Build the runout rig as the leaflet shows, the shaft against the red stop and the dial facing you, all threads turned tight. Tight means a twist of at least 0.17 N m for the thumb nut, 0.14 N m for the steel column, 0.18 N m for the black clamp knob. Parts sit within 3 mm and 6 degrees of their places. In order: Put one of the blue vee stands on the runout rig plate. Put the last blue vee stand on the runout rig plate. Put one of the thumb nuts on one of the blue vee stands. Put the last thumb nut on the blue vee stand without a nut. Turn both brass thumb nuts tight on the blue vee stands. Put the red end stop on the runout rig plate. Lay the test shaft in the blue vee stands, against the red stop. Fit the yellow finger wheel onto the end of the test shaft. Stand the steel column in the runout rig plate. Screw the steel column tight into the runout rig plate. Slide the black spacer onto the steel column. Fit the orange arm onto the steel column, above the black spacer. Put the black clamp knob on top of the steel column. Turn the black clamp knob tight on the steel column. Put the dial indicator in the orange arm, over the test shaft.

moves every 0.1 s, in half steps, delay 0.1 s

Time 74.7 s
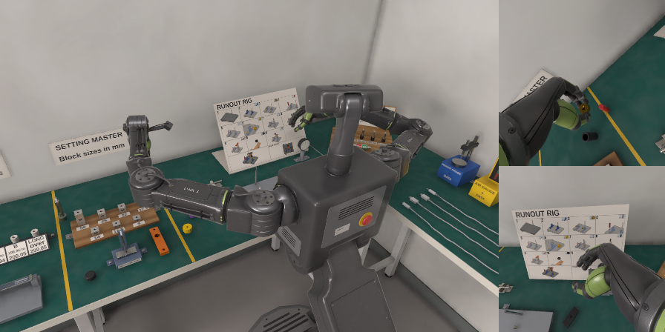C535 R555669573438577484474500597032t515523624i524570626m506570625r490540566l479539560e662655534 L410684532499600500534500406016t515470624i523439626m505440625r490460558l479459553e439647437

L597472484500520500500r499499499l500499499
L602488483501518497500e496492476
L603496485501518497500
L604498484499518498500r500499499
L604498484499516498500
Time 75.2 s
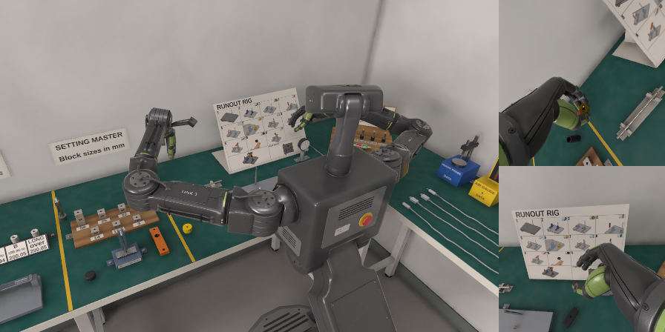C535 R555669573438577484474500597032t515523624i524570626m506570625r490540566l479539560e662655534 L436677528499600500516501401016t515470624i523439626m505440625r490458557l478458551e438644430

L602498483500516500500
L602498483500518500500
L603498485501518497500e502492511
L603498485501518497500
L602500483499518498500
